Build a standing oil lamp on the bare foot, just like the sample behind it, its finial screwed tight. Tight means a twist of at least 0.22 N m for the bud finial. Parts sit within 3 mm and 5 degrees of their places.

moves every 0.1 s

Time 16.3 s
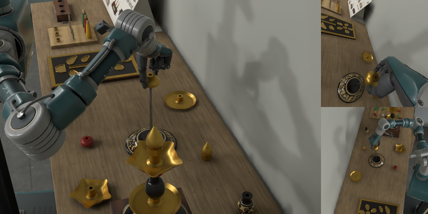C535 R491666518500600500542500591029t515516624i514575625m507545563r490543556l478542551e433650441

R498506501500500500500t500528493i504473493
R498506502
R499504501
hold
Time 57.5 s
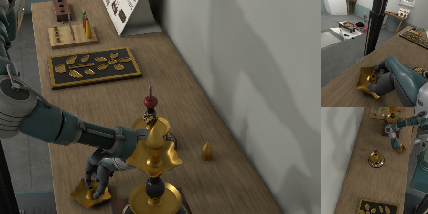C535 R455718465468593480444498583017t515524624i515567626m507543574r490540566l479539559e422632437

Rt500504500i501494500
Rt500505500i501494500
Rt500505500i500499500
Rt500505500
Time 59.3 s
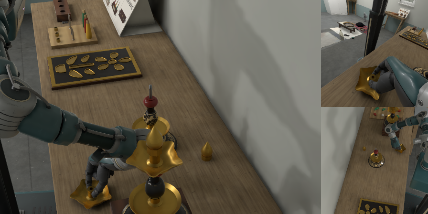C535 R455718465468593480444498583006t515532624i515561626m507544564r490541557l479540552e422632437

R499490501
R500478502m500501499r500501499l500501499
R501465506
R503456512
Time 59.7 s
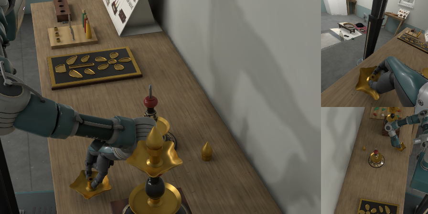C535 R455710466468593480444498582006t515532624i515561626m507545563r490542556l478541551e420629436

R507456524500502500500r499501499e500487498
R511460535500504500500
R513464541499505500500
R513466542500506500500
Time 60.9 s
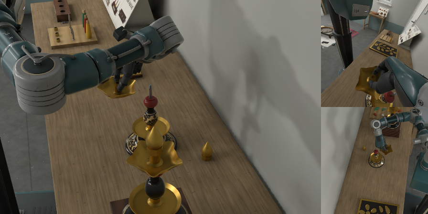C535 R471666512464593487464499593006t515532624i515561626m507545563r490543556l478542551e439624445

R509476530500503499500
R505484521500502500500
R502491510
hold
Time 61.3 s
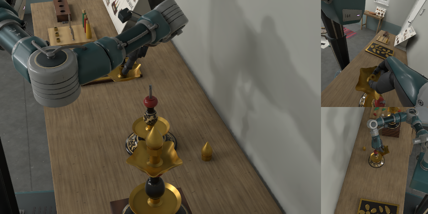C535 R474659521464593488466499594006t515532624i515561626m507545563r490543556l478542551e445623449

hold
hold
hold
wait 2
R498500502
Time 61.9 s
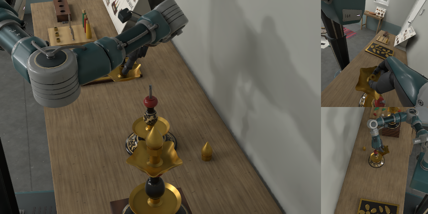C535 R474659521464593488466499594006t515532624i515561626m507545563r490543556l478542551e445623449

hold
hold
hold
R508500499
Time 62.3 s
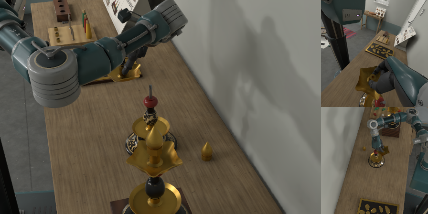C535 R474659521464593488466499594006t515532624i515561626m507545563r490543556l478542551e445623449

R517500498501501500500
R526501497
R529502496501501501500
R530502496
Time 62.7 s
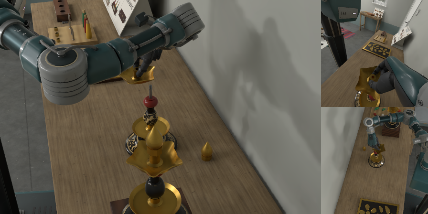C535 R485660519463592491468497595006t515532624i515561626m507545563r490543556l478542551e449624453

R527502496
R519504498500500500500e510500511
R510507499e505500506
R503507500e504501504
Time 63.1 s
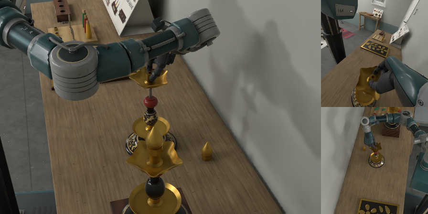C535 R492663518462592491468496595006t515532624i515561626m507545563r490543556l478542551e453624458

R500506501e500503501
R499506501e499503500
R498507501e499504500
R498505501e501502501
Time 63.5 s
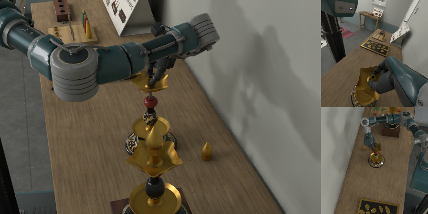C535 R492666518462592491468496595006t515532624i515561626m507545563r490543556l478542551e453625458

hold
hold
hold
hold
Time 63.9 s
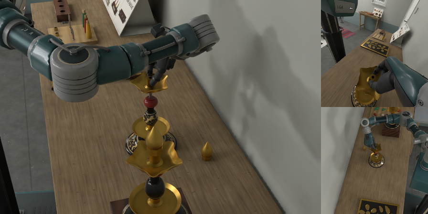C535 R492666518462592491468496595006t515532624i515561626m507545563r490543556l478542551e453626458

R499507501
R499515501
R499519501
R499517501
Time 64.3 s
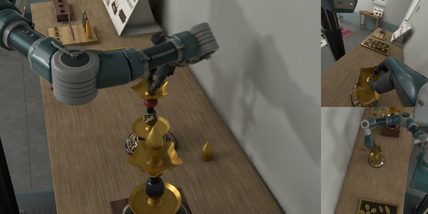C535 R493672518462592491468496595006t515532624i515561626m507545563r490543556l478542551e453628458

R499512501
R499508501
hold
Rt502516495i503482494
R498501501
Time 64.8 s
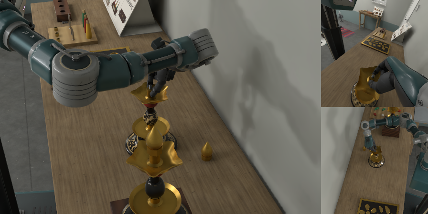C535 R493675518462592491468496595006t516532624i515560626m507545563r490543556l478542551e453629459

hold
Rt501512496i502487495
Rt501504499i501495499
R498500501t500499500i500501500
Ri500502500
R499498501t500499500i500502500
R502489502t500498500i499502500
R506478503500501499500t500495500i499507500m500500502r500499501l500499501
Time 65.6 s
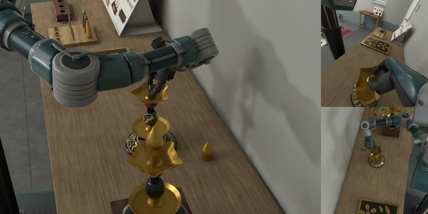C535 R493674518462592491468496595010t516529624i515563626m507545563r490543556l478542551e453629459

R516470499501506495500t500489500i500511500m500500504r501497503
R525469493501512491500t500492500m500499504r500498506l501498505e499483495
R530478487501522483500m499499508l501499504
R531490484501529476500m499499507r500500503
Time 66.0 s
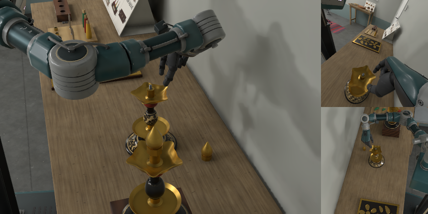C535 R503663516474596497484498599024t516520624i515574626m507544568r490540561l479540555e452623456

R535496480499529476500r500500502l500500502
R540497479498524481500m500500502r500500502
R547500479498514489500m500500501r500500502l500500502
R549507479r500500502e520499519
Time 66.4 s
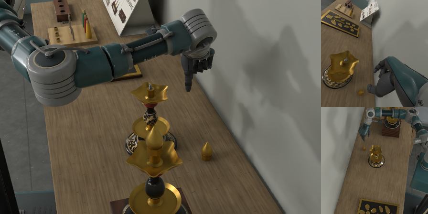C535 R520662507499600500517500599024t516520624i515574626m506543574r490540563l478539557e447622451

R537526485r500500502l500500502
R521544491r500500502
R506556496
R501557499500500499500l501500501
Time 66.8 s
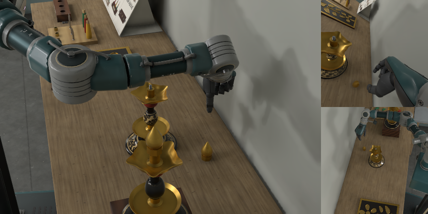C535 R532675502499600500518500598024t516520624i515574626m506543574r490540566l478539559e453627458

R498558501
R498555501e503522510
R498543501e504517510
R499528501e502512508
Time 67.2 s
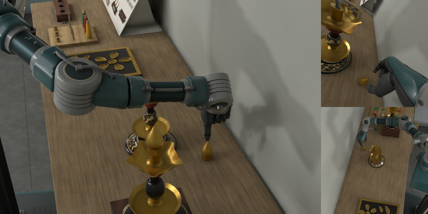C535 R532700502500600500518500598024t516520624i515574626m506543574r490540566l479539559e453636461

R498514501e502506505
Re502503503
R499499501
hold
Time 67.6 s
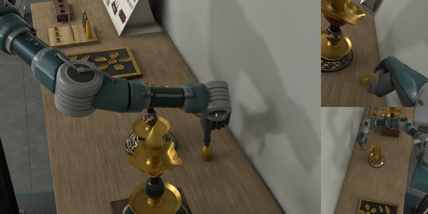C535 R532703502500600500518500598024t516520624i515574626m506543574r490540566l479539559e453638462

Rt499500500
Rt499497501i500505501m500500505
Rt499487502i501512501m499505523
Rt500476500i504523500m498527543
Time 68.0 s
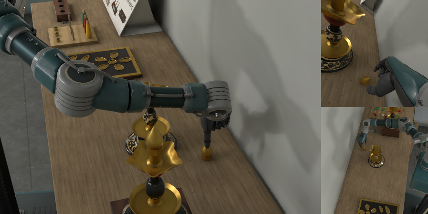C535 R532703502500600500518500598037t514512626i516583627m506544589r490540566l479539559e453638462

Rt501474498i505522498m499552544
Rt501480497i506518498m501552527
Ri505510498m502537508
Rm502518500
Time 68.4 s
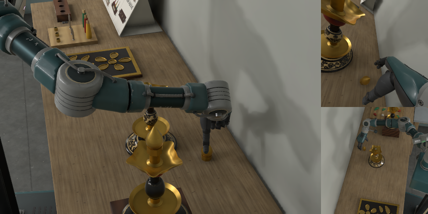C535 R532703502500600500518500598096t515488623i522605624m506598626r490540566l479539559e453638462

hold
R498501501t500502501i500494501m500497500
R499507501t500508501i500488501m500489500
R499515501t500512502i500488501m500488500
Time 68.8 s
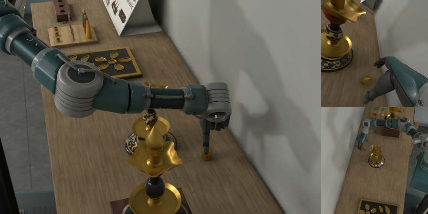C535 R532705502500600500518500598096t515489623i523599625m506600626r490540566l479539559e453639462

R499523502t500514501i500488500m500489500
R499526502i500488500m500488500
R499522502i500489500m500488500
R499514501t499503498i500489500m500488500
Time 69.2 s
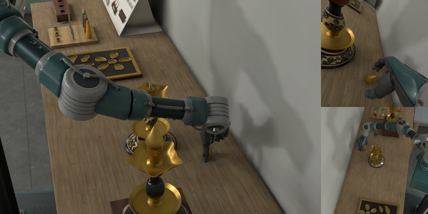C535 R532715503500600500518500598064t515504625i523582626m506583625r490540566l479539559e454643466

R498507501t499508499i500495500m500494500
Rt500511500i500495500m500495500
Rt500512500i500497500m500496500
R499499501t500503500i500496499m500496499
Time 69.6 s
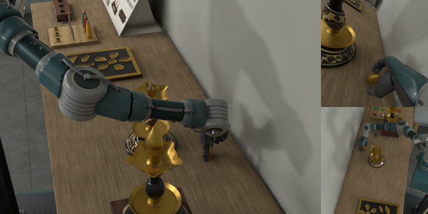C535 R532716502500600500518500598045t515516624i523576626m506576625r490540566l479539559e454644467

Ri500498500m500498500
Rt500504500i500497500m500497500
Rt500505500i500496500m500496500
R499499501500499500500i500495500m500495500
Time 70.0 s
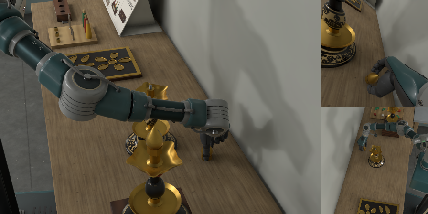C535 R532717502500600500518500598038t515519624i523572625m506572625r490540566l479539559e454644467

Rt500505500i500495500m500495500
R499499501500500500500i500496500m500495500
Rt500504500i500495500m500495500
Rt500505500i500495500m500495500
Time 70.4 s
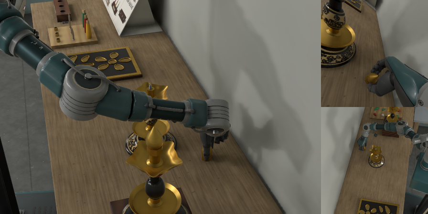C535 R532716503500600500517500598030t515523624i524567626m506567626r490540566l479539559e455644467

Rt500505500i500501500m500500499
Rt501507499i500497499m500497499r500500499
Rt501514496i499493498m500494497r500500497l500500497
Rt502519494i499489497m499489496
Rr500500497
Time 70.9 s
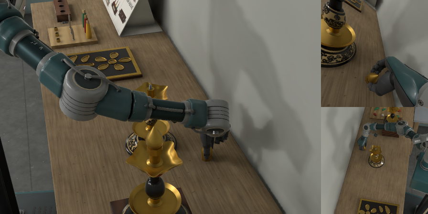C535 R532717502500600500517500598026t515526624i524567625m506566625r490540564l479540557e454644467

Rt501519495i498488497m500489497r500500497l501501498
Rm500490497l501501498
R498496501r500500497l501501498
R498488501r500500497l500500498
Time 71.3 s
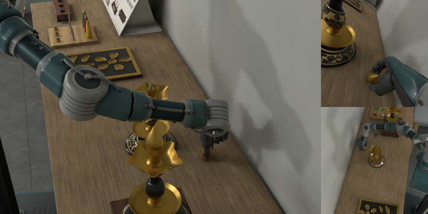C535 R532717502500600500517500598025t515525624i523566625m506565625r490540561l479540555e454644467

R499477501
R499462501r500501497l500500498e499482489
R499450501500499500500e499478488
R499444501500497500500e502476491
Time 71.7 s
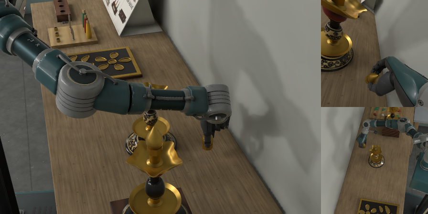C535 R532703502500600500517500599025t515525624i523566625m506565625r490541557l479541552e453638462

R499443501500494500500r500501499l500501499e505477496
R499443501500491500500e506477500
R498443501500490500500e509478503
R494444503500489500500r499501499e508479503
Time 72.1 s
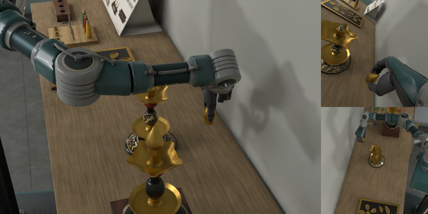C535 R532683502500600500508500600025t515525624i523566625m506565625r490541557l478541551e455628460

R487446505500488500500e505478500
R475452510500487501500
R465461514500488501500
R456475518500488500500
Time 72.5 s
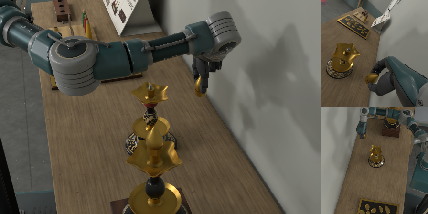C535 R523661506500600500488500599025t515525624i523566625m506565625r490542556l478542551e453621457

R451486520500489500500
R449495521500490501500
R452499520500492501500e482501484
R462501516500494501500e486499488
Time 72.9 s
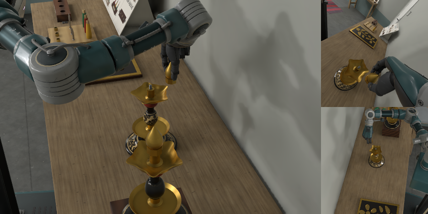C535 R504657514501600500474501597025t515525624i523566625m506565625r490542556l478542551e445621450

R473500512
R486500507501499501500
hold
R499499501
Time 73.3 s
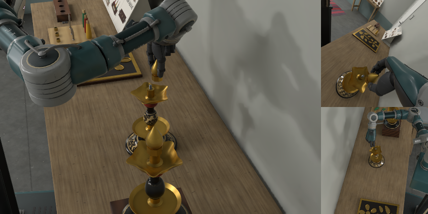C535 R497658516500600500471500596025t515525624i523566625m506565625r490542556l478542551e443621447

hold
R497499502
R491501504
R485504505500500501500
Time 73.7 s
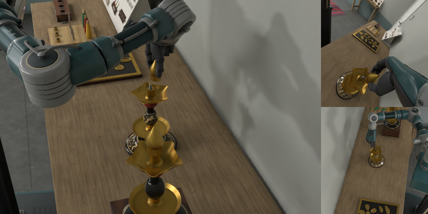C535 R495658517500600500471500596025t515525624i523566625m506565625r490542556l478542551e442621447

R486508504
R491509503
R496508502
R498506502
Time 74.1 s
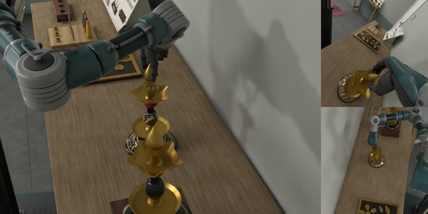C535 R492662518499600500471499596025t515525624i523566625m506565625r490542556l478542551e440622446

R499506501
R499506501
R499505501
R499504501
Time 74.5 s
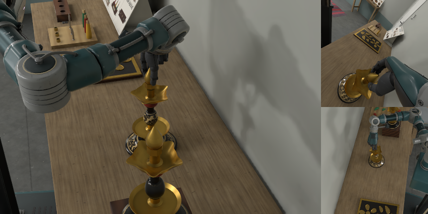C535 R492665518499600500471499596025t515525624i523566625m506565625r490542556l478542551e440623446

hold
hold
R499499501500511500500
R499499501500524500500t502516496i499491498m500493498r500501500
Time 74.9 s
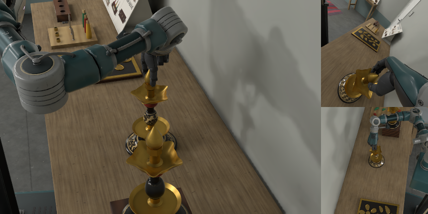C535 R492665518499600500481499598025t515525624i523565625m506564625r490542556l478542551e439624445

R499499501500539500500t501515497i499492498m500494498
R499500501500548499500t501514497i499493498
R499500501500549499500t501513497m500495498e469489482
R499499501500547499500t502513497
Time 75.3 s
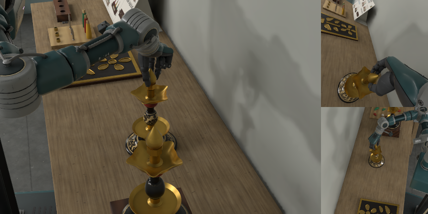C535 R492665518499600501544499590026t514525624i524565625m506565625r490543556l478542551e428621438

R499499501500546500500
R499499501500545500500t503512497i499494498
R499499501500546499500
R499499502500548499500m500495498
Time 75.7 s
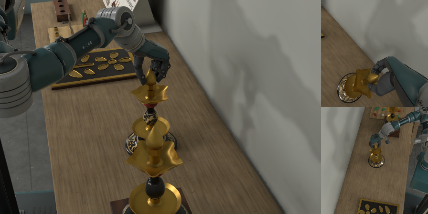C535 R492666517500600501589499545026t514525624i524565625m506565625r490543556l478542551e425619436

R499499502500551499500
R499499502500553500500
R499498501499554500500
R500498501499554500500
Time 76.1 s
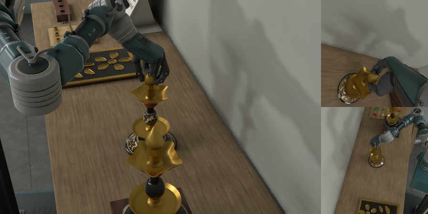C535 R492666517501600502596500473026t514524624i524565625m506565625r490543556l478542551e437623444

R500498502499554500500e547501538
R499498502499553500500e543484537
R499498501498550500500t505512498e537462534
R500498501498545500500
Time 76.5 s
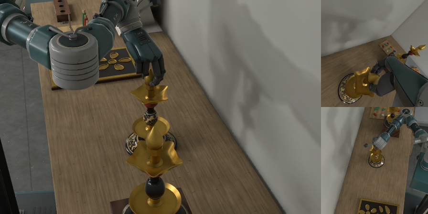C535 R492666518502600502561500421026t513525624i524565625m506565625r490543556l478542551e454618458

R500497500498540501500e520456526
R500497500499526501500
hold
hold
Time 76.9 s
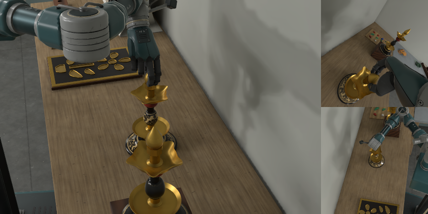C535 R492666518502600500527500404026t514524624i524565625m506565625r490543556l478542551e460608465

hold
R499497502499498500500t503507499i499497499m500497499e499491499
R498496502499493500500t500501500i500499500m500499500e497485498
R498496502499482501500t500499500i500501500m500501500e492477493
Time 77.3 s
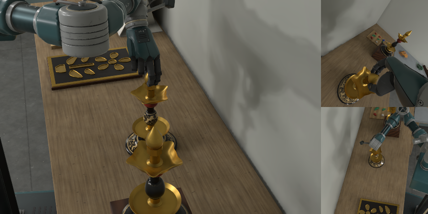C535 R491666518502600500534499406028t514524625i524567625m506566626r490543556l478542551e459605465

R499497501500470502500t499498500i500501500m500502500e485477486
R499497501500456501500t499498500i500502500m500502500
R498499501500446501500t499498500i500502500m500502500
R497500500500441501500t500496500i500506500m500507499r500498502l500499502
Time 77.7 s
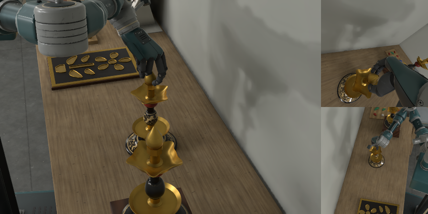C535 R492665518501600501578500437033t513521625i524569625m506569626r490543556l478542551e450600455

R498500500500440501500t501498500m500507499r500499504l500499503
R499500501500443500500m500505499r500497505
R499500501500447500500t501500500m500501500r500499506l501499505
R499500501500451500500t501500500e464507480
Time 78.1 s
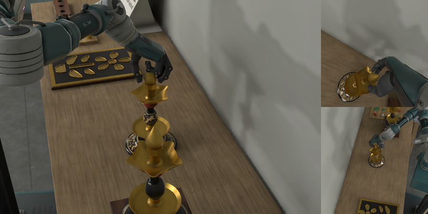C535 R491665518500600500598500522040t514519625i524574625m506575625r490540563l478540556e432605440

R500499501500456500500r500501503l501499504
R500499501501459500500r500500502l500500502
R500500500501460501500r500500502
R499501500501460501500l500500501
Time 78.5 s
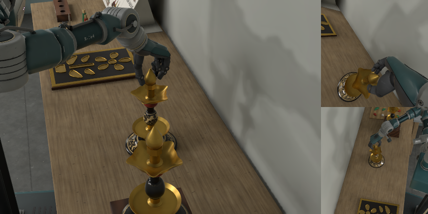C535 R492665518500600499569500573040t515519625i524574625m506575625r490540566l478540559e425606437

R499500501501461501500
R500499502501459501500e513509505
R500500501500454500500e521516509
R499500501500449500500
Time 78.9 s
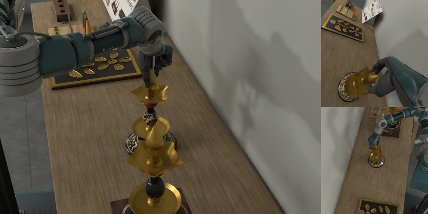C535 R492665518500600500514500599040t515519625i524574625m506575625r490540566l478539560e430610439

R499500501500444500500
R499499502500441501500
R499499502500439501500e542501533
R499499501500439501500
